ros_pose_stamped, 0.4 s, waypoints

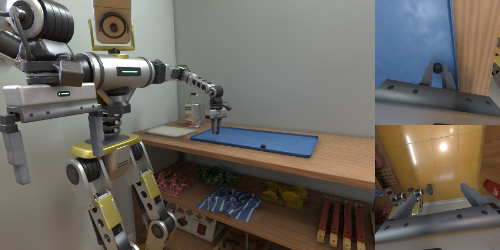R 377 -413 212, 0 0 -100, 0 -100 0, 110. L 247 456 54, 0 0 -100, -49 -87 0, 21. Base. Camera 723 -593 332, -52 83 -20, 85 52 -4
right_pose: {position: {x: 0.3771, y: -0.4130, z: 0.2116}, orientation: {x: -1.000, y: 0.000, z: 0.000, w: 0.000}}
right_gripper: {position: 0.1100}
left_pose: {position: {x: 0.2469, y: 0.4561, z: 0.0542}, orientation: {x: -0.968, y: 0.251, z: 0.000, w: 0.001}}
left_gripper: {position: 0.0207}
base: {forward: 0.0000, left: 0.0000, turn_left: 0.000}

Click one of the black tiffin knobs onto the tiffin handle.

right_pose: {position: {x: 0.3765, y: -0.4130, z: 0.2121}, orientation: {x: -1.000, y: 0.000, z: 0.000, w: 0.000}}
left_pose: {position: {x: 0.1602, y: 0.5514, z: 0.1429}, orientation: {x: -0.968, y: 0.250, z: -0.001, w: -0.001}}
left_gripper: {position: 0.0000}
base: {forward: 0.0001, left: 0.0000, turn_left: 0.000}
